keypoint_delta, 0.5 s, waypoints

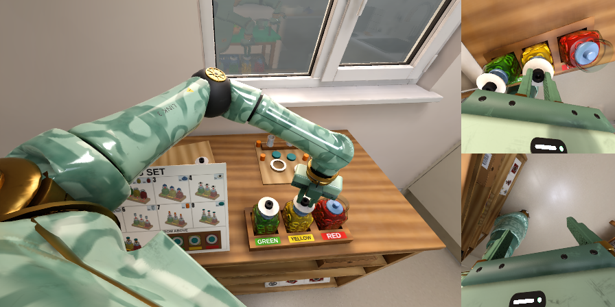R 547 411 -85, 0 100 0, 81 0 -59, 110. L 224 484 283, 0 100 -1, 90 -1 -43, 22. Base. Head 36 45. Camera 646, 0 71 71, 100 0 0

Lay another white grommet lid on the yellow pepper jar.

R500500500 L501502499490500506508500497 B500500500
